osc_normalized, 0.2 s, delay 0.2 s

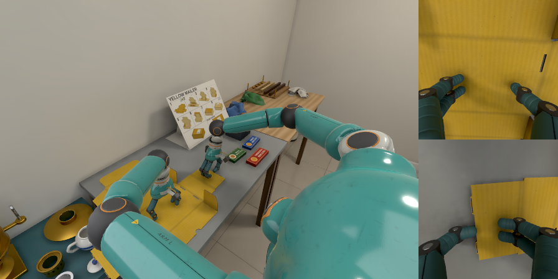R 552 -254 8, 0 16 -99, 0 99 16, 32, tips 0 -26 131, 12 22 130, -12 22 130. L 555 18 18, 1 -1 -100, 0 100 -1, 80, tips 0 48 145, 12 -50 146, -12 -48 146. Base. Camera 91 332 679, 53 -65 -54, -77 -64 2

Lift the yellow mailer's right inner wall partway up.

[-0.004, 0.016, 0.065, 0.112, -0.003, -0.002, 0.73, 0.000, 0.010, -0.002, 0.000, 0.000, 0.000, 0.000, 0.000, 0.000, 0.000, 0.000, 0.000, 0.000, 0.000, 0.000, -0.24, 0.000, 0.000, 0.000, 0.000, 0.000, 0.000, 0.000, 0.000, 0.000, 0.000, 0.000, 0.000]
